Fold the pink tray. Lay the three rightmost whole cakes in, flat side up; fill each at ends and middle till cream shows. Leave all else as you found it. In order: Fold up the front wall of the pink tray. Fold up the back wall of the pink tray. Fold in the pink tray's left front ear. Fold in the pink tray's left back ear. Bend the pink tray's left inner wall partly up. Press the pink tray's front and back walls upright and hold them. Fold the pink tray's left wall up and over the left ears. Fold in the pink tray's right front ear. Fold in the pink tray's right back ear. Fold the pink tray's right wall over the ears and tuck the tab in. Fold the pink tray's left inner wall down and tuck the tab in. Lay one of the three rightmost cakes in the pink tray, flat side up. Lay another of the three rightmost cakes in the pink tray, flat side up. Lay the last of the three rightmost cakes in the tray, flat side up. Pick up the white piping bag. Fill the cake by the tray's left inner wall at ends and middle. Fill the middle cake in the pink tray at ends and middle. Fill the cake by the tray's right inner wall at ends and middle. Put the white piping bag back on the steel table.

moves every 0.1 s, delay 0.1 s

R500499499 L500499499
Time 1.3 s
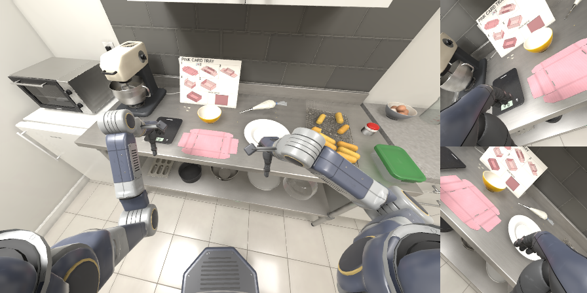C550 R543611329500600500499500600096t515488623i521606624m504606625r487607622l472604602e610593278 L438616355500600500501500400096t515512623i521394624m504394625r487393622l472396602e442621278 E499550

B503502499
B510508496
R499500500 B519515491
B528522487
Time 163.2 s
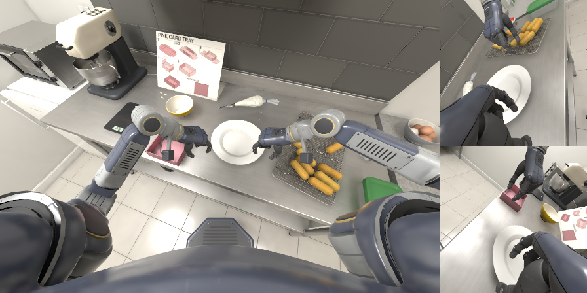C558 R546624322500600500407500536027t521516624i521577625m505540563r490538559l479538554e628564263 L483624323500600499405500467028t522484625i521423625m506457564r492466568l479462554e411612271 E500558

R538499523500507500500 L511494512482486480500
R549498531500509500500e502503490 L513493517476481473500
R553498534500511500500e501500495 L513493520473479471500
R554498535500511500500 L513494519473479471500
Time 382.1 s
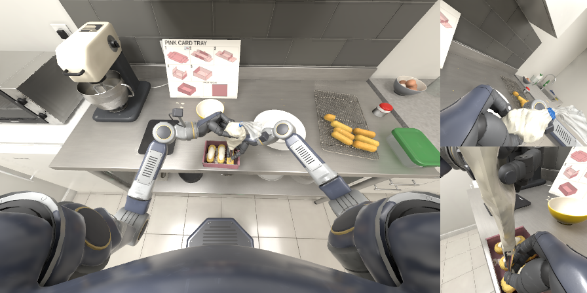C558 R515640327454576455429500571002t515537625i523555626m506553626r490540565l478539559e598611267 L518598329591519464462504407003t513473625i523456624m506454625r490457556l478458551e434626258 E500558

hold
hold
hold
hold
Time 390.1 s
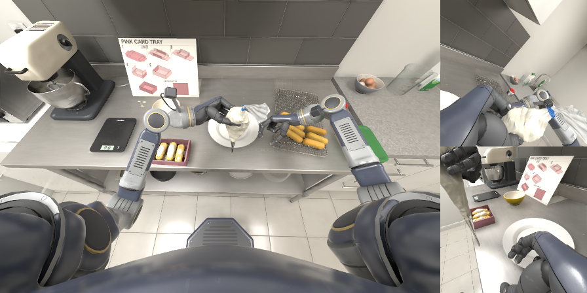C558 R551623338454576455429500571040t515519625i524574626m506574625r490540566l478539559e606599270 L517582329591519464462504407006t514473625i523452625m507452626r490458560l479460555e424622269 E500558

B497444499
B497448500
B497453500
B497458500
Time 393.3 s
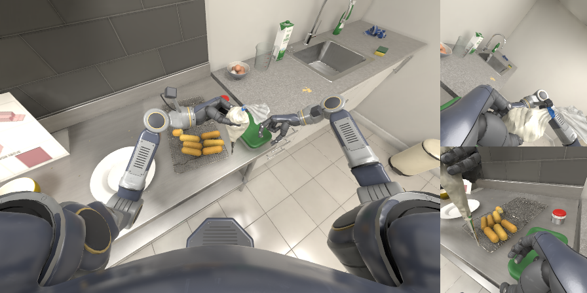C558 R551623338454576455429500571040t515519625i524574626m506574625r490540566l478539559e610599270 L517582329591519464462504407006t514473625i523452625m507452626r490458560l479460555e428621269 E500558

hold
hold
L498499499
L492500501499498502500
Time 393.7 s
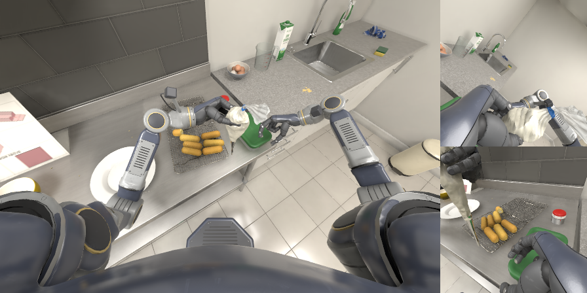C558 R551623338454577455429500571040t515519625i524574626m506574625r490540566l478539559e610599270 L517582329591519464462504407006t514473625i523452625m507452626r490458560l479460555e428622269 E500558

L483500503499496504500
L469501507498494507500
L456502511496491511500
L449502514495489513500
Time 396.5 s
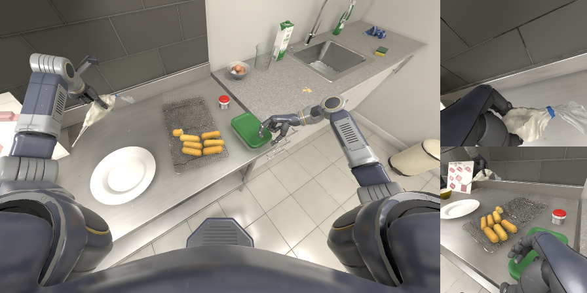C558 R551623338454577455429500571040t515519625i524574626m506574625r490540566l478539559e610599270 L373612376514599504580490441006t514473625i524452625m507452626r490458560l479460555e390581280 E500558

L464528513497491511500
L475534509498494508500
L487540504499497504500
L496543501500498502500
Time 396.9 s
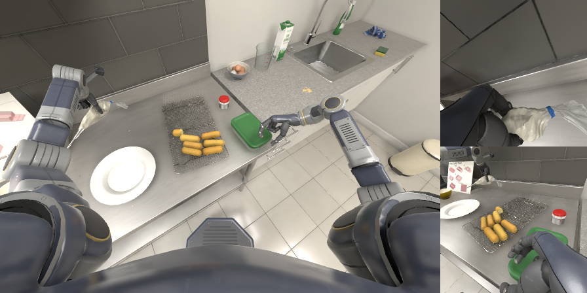C558 R551623338454577455429500571040t515519625i524574626m506574625r490540566l478539559e610599269 L358626381501600499587499450006t514473625i524452625m507452626r490458560l479460555e395578289 E500558

L501541500
L502533499
L502526499
L502520499
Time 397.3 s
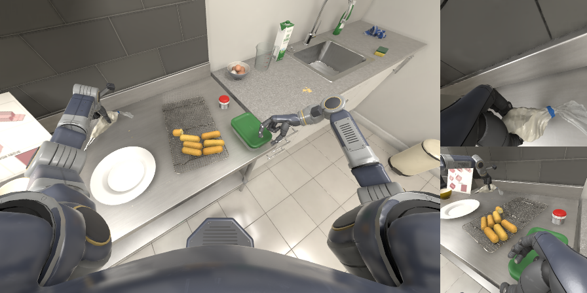C558 R551623338454577455429500571040t515519625i524574626m506574625r490540566l478539559e610599269 L357643381500600499587500451006t514473625i524452625m507452626r490458560l479460555e400584291 E500558

L501516498
L501510498
L501507498
hold
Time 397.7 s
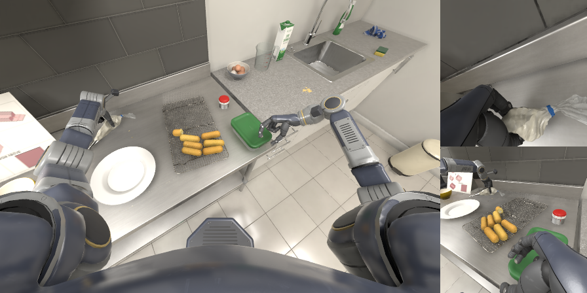C558 R551623338454577455429500571040t515519625i524574626m506574625r490540566l478539559e610599270 L357650381500600500587500451006t514473625i524452625m507452626r490458560l479460555e402586292 E500558

hold
hold
Lt501493498m500503498r500501501
Lt501502500i502491502m501490501l500500501
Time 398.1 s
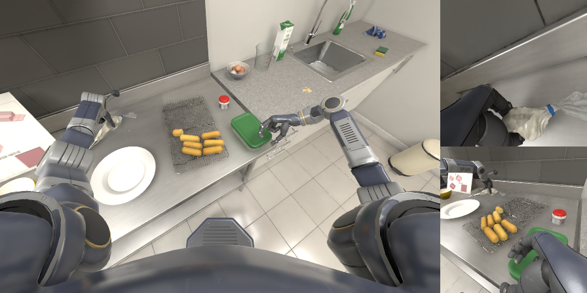C558 R551623338454577455429500571040t515519625i524574626m506574625r490540566l478539559e610599270 L357650381500600500587500451006t514473625i524452625m507452626r490458560l479460555e403586293 E500558

Lt500519501i505468504m501467503r500502503l500500502
Lt500530500i503457502m501458501r500502504l500500503
Lt500527499i499462498m499462497l500500502
Li496478496r500500502l500500502
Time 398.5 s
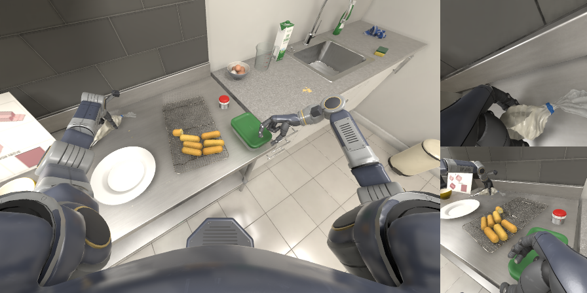C558 R551623338454577455429500571040t515519625i524574626m506574625r490540566l478539559e610599270 L357651381500600500587500451064t514495626i528417629m508416628r490461564l479460557e403586293 E500558

L501499499
Lm499497500r500499501l500501501
Lr500499502
Ll500501501
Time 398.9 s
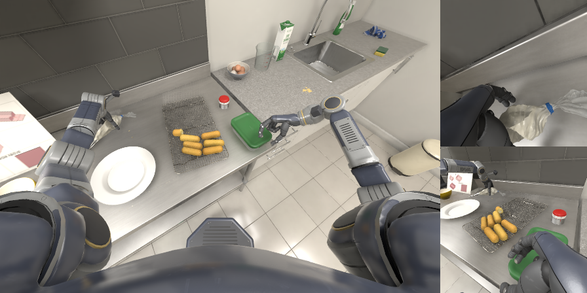C558 R551623338454577455429500571040t515519625i524574626m506574625r490540566l478539559e610599270 L357651381500600500587500451087t515504624i524402625m507402625r490460565l479460559e403586293 E500558

hold
hold
hold
Lr499500500
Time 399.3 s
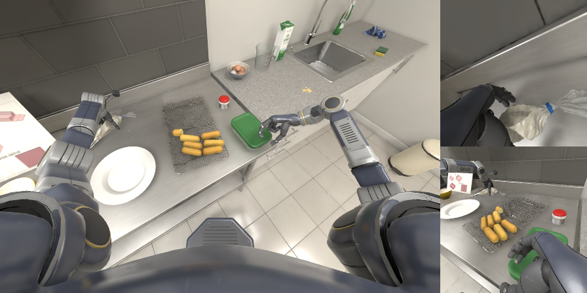C558 R551623338454577455429500571040t515519625i524574626m506574625r490540566l478539559e610599270 L357651381500600500587500451088t515505624i524402625m506402626r490460566l478461559e403586293 E500558

hold
hold
hold
L501495498
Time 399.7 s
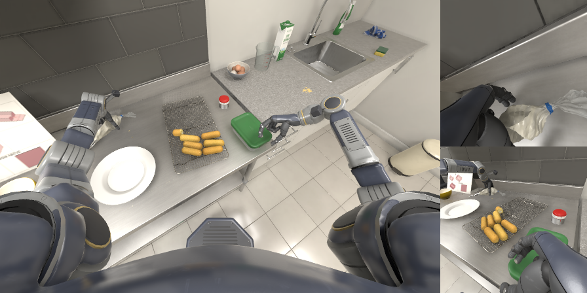C558 R551623338454577455429500571040t515519625i524574626m506574625r490540566l478539559e610599270 L357651381500600500587500451088t515505624i524402625m506402626r489460566l478461559e403586293 E500558

L501491498
L500486498r501500500
L500480499e494492498
L500470499e491488497
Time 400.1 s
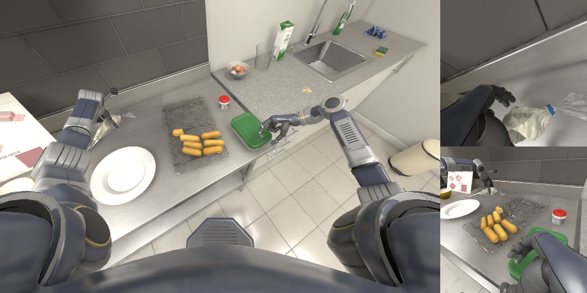C558 R551623338454577455429500571040t515519625i524574626m506574625r490540566l478539559e610599270 L357646381500600500587500451088t515505624i524402625m506402626r490460566l478461560e402586292 E500558

L500460499
L501452499
L501449498
L501458498
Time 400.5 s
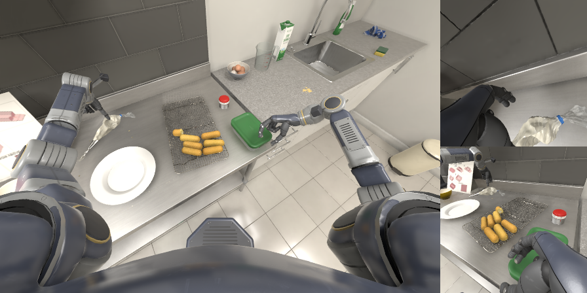C558 R551623338454577455429500571040t515519625i524574626m506574625r490540566l478539559e610599270 L357631381500600500587500451088t515505624i524402625m506402626r490460566l478461559e397580290 E500558

L501472499
L501487499
L501496499
L500499499
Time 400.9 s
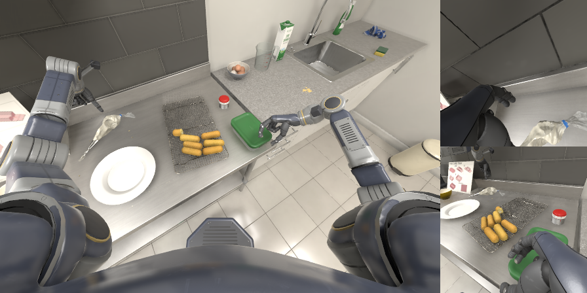C558 R551623338454577455429500571040t515519625i524574626m506574625r490540566l478539559e610599270 L357618381500600500587500451088t515505624i524402625m506402626r490460566l478461559e395576290 E500558

hold
hold
hold
hold
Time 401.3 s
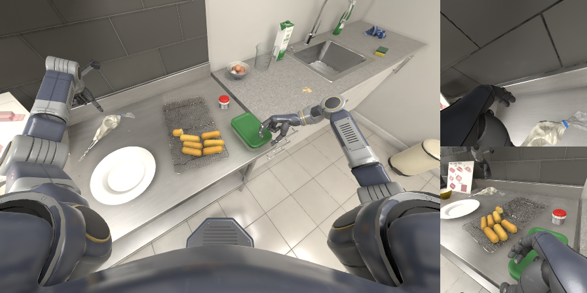C558 R551623338454577455429500571040t515519625i524574626m506574625r490540566l478539559e610599270 L357618381500600500587500451088t515505624i524402625m506402626r490460566l478461559e395575290 E500558

L502499499
hold
hold
hold
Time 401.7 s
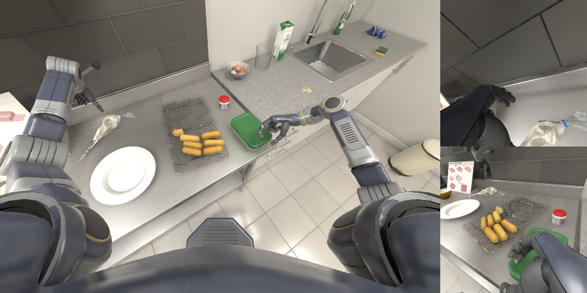C558 R551623338454577455429500571040t515519625i524574626m506574625r490540566l478539559e610599270 L358618381500600500587500451088t515505624i524402625m506402626r490460566l478461559e395575290 E500558

hold
hold
hold
hold
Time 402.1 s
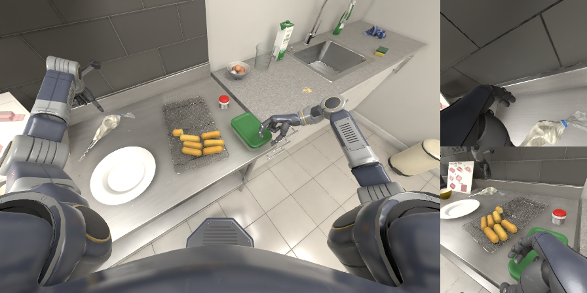C558 R551623338454577455429500571040t515519625i524574626m506574625r490540566l478539559e610599270 L358618381500600500587500451088t515505624i524402625m506402626r490460566l478461559e395575290 E500558

hold
hold
hold
hold
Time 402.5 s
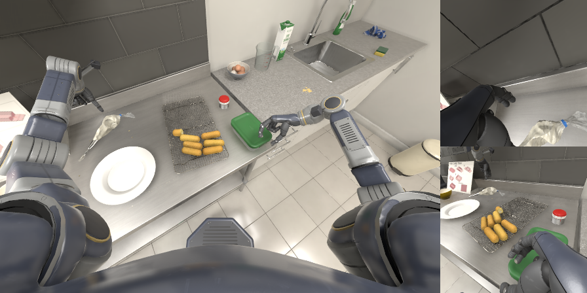C558 R551623338454577455429500571040t515519625i524574626m506574625r490540566l478539559e610599270 L358618381500600500587500451088t515505624i524402625m506402626r490460566l478461559e395575290 E500558

hold
hold
hold
hold
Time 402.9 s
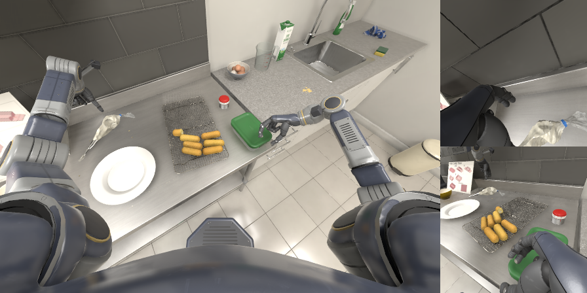C558 R551623338454577455429500571040t515519625i524574626m506574625r490540566l478539559e610599270 L358618381500600500587500451088t515505624i524402625m506402626r490460566l478461559e395575290 E500558

done
